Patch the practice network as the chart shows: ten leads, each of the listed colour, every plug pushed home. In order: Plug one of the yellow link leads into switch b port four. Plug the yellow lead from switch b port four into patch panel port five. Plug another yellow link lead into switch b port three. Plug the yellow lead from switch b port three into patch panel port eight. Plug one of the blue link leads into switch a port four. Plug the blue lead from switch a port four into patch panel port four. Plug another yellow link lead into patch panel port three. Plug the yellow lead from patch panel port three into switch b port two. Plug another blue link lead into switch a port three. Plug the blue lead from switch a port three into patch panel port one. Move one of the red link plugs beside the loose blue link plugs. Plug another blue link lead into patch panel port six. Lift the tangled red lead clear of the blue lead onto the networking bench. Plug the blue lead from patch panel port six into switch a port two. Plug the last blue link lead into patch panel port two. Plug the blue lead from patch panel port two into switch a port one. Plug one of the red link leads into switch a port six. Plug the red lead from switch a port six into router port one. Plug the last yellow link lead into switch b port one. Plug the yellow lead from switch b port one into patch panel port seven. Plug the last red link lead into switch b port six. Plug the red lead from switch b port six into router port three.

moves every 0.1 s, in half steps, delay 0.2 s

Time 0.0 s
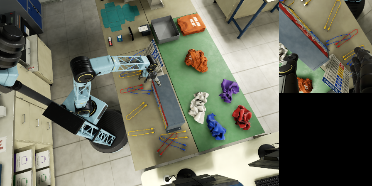C568 R508807406501600500412501548152t500408676i530590678m500590678r470590678e413686364

hold
Ri500503499r500503499
Ri500513494r500513494
Ri500520490r500520490
Ri500528483r500528483
Ri500522485r500522485
Ri500512491r500512491
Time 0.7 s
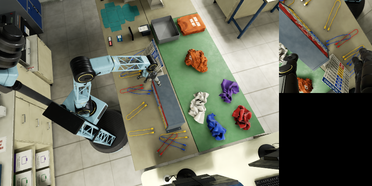C568 R508807406501600500412501548152t500408676i530611668m500590678r470611668e413686364

Ri500506495r500506495
Ri500503497r500503497
hold
R500512500t500504500m500497500
R500530500t500507500m500493500
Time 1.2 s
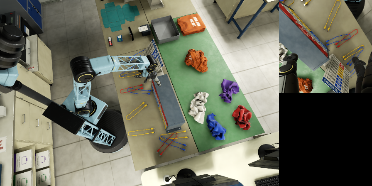C568 R508807406501600500412501548152t500407676i530623659m500590678r470623659e413686364

R500534500t500510500m500490500
Rt500510500m500490500
Rt500510499m500490499
Rt500508499m500490499
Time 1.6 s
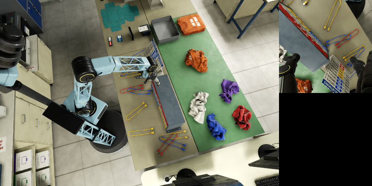C568 R508812406500600500412500548141t500416676i530621660m500581679r470621660e416687365

Rt500507500m500490500
Rt500506500m500490500
R500496500t500507500m500489500
R500488500t500507500m500488500e500488500
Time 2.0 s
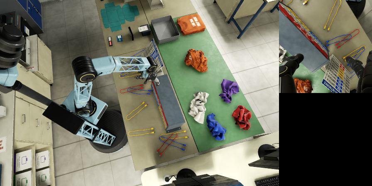C568 R508812406501600500412501548121t500425676i530621660m500570678r470621660e415687365

R500478500t500508500m500488500e500476500
R500468500t500508499m500488500e502466499
R498462501t500509499m500489497e500460500
R500452500t500509500m500489492e497454499
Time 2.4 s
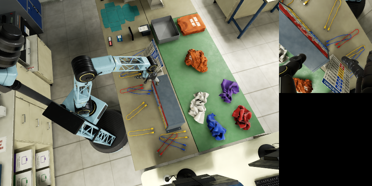C568 R508808406501600500412501548097t500433676i530621660m500554678r470621660e415683365

R500442500t500509500m500489487e495452498
R499446498t500510500m500490485e497454499
R500452500t500510500m500490490e498454501
R500456500t500510495m500490495e501456502
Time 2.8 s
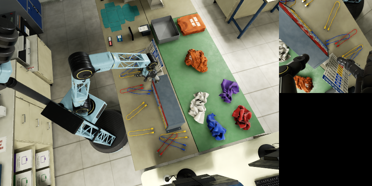C568 R508800406501600500412501548075t500442676i530621660m500541670r470621660e415676365

R500456500t500510490m500490499e500456500
R500458500t500511486m500489500e500456500
R500456500t500510486m500495500e500456500
R500458500t500510491m500495500e500456500
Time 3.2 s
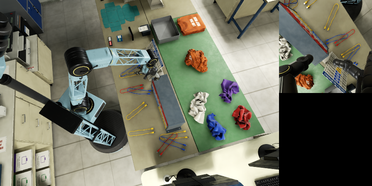C568 R508789406501600500412501548047t500457670i530621660m500527660r470621660e415664365

R500456500t500508496e500456500
R500456500t500507499m500498500e502456499
R500454500t500506501e500456500
R500458500t500506501e500456500
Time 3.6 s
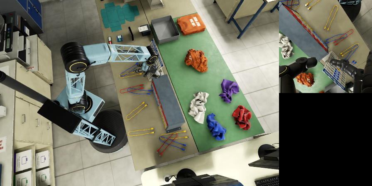C568 R508780406501600500412501548029t500468657i530621660m500521660r470621660e415655365

R500456500t500505500e500456500
R500456500t500500499e500456500
R500456500t500502498i500502498m500496498r500502498e500456500
R498458501t500504498i500499501m500492496r500499501e500456500
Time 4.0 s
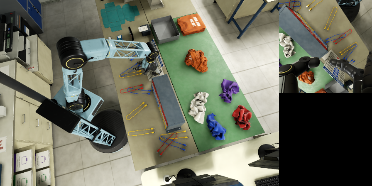C568 R508771406501600500412501548023t500474658i530621660m500521660r470621660e415646365

R498456501t500501500i500504496m500501500r500504496e500456500
R500456500t500501501m500502501e500456500
R500454500t500501501m500505502e500456500
R500458500i500505496r500505496e500456500
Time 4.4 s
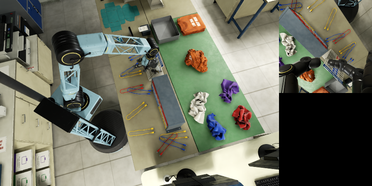C568 R508762406501600500412501548017t500476657i530621661m500517659r470621661e415637365

R500458500e500456500
R500464500e503458501
R500470500i500501499r500501499e505460502
R500480500e504472500
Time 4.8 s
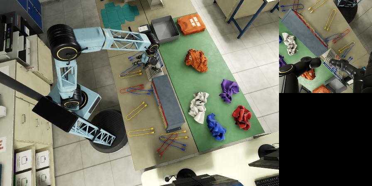C568 R508754406501600500412501548020t500477658i530624658m500520660r470624658e415630365

hold
hold
hold
hold
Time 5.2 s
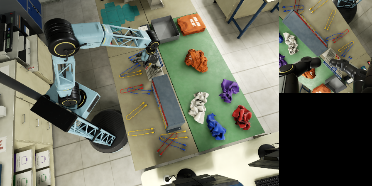C568 R508750406501600500412500548020t500477658i530625657m500520660r470625657e416625365

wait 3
R500502500500502500500
R500504500
R503508501500504500500
R505512502500506500500
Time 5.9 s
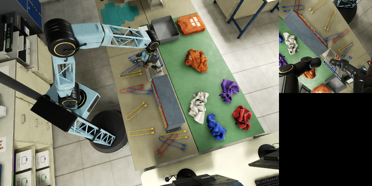C568 R508750406501600500413501549020t500477658i530625657m500520660r470625657e416625365

R505516502502508499500
R506518504501510497500
R505520502501512497500
R506524504501514497500
